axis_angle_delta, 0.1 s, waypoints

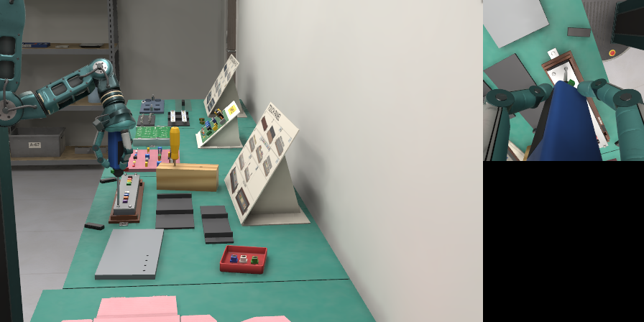R 288 98 167, 0 1 -100, -85 53 0, 39, tips 0 -24 151, 25 14 152, -27 16 152. Base. Camera 1130 -1434 638, -30 92 -26, 95 31 1

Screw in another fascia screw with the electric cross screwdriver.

position: 0.0 0.0 -0.6; rotation: 0.06 -0.07 1.00 0.2; gripper: 2.4; thumb: 0.0 2.7 -1.5; index: -3.8 -2.2 -2.6; middle: 3.8 -2.2 -2.5
base: 0.1 0.0 0.0
